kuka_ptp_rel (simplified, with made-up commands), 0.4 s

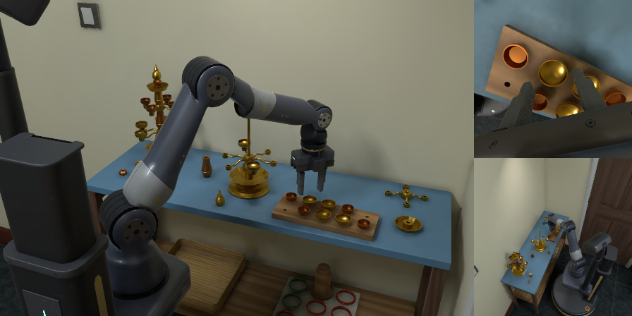R joints 40 41 69 0 70 -80, 459 -338 71, 0 0 -100, 64 -77 0, 51. Torso joints 329. Base. Camera -704 -574 774, 83 33 -46, 36 -93 -1

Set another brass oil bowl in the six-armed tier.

PTP_REL {A1 0.08, A2 0.34, A3 -0.31, A4 0.11, A5 0.29, A6 -0.02}
